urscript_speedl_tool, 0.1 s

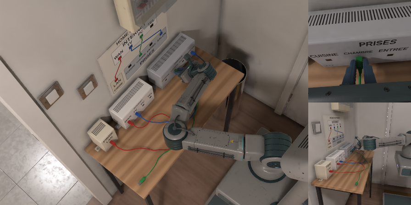R -26 1514 1002, -58 66 48, 63 0 77, 14. Base. Camera 1574, -9 87 48, 100 10 0

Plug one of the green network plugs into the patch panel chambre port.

speedl(in_tool([0.000, 0.000, 0.000, 0.00, 0.00, 0.00]), a=5)
rq_move(255)
set_base([0.000, 0.000, 0.00])
